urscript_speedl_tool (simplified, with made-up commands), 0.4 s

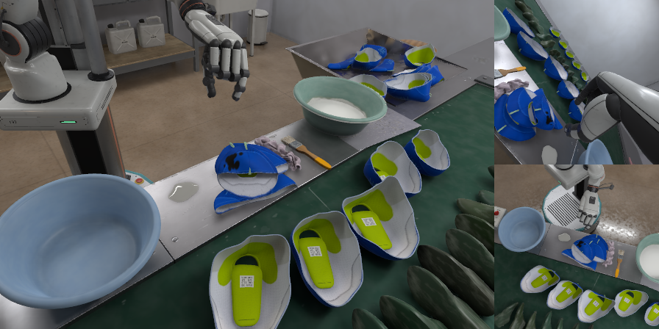R -36 387 753, 3 94 -35, 80 -23 -55, 35, tips 21 27 177, 22 105 178, 9 61 105, -14 57 94, -30 55 85. Camera 1447, 4 64 77, 100 -6 0

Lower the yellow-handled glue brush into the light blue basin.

speedl(in_tool([0.156, 0.061, 0.010, -0.33, -0.13, -0.98]), a=5)
rq_move(190)
set_thumb([0.000, 0.000, 0.000])
set_index([0.000, 0.000, 0.000])
set_middle([0.000, 0.000, 0.000])
set_ring([0.000, 0.000, 0.000])
set_little([0.000, 0.000, 0.000])
